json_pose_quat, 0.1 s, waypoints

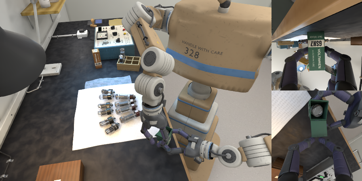R 502 -24 911, 9 19 -98, 0 98 19, 9, tips 0 -13 146, 0 13 146. L 429 -15 849, 0 -94 -34, 100 0 0, 36, tips 0 26 146, 0 -27 146. Camera 812 104 1468, -61 -41 -68, -54 84 -2
{"right": {"position": [0.502, -0.024, 0.911], "rotation": [0.045, 0.005, 0.994, 0.097], "gripper": 0.009, "thumb": [0.000, -0.013, 0.146], "index": [0.000, 0.013, 0.146]}, "left": {"position": [0.429, -0.015, 0.849], "rotation": [0.405, 0.579, 0.578, -0.407], "gripper": 0.036, "thumb": [0.000, 0.026, 0.146], "index": [0.000, -0.027, 0.146]}}

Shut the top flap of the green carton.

{"right": {"position": [0.495, -0.024, 0.913], "rotation": [0.046, 0.006, 0.994, 0.097], "thumb": [0.000, -0.014, 0.146], "index": [0.000, 0.013, 0.147]}, "left": {"position": [0.429, -0.016, 0.847], "rotation": [0.405, 0.580, 0.578, -0.407], "gripper": 0.022, "thumb": [0.000, 0.021, 0.144], "index": [0.000, -0.019, 0.144]}}
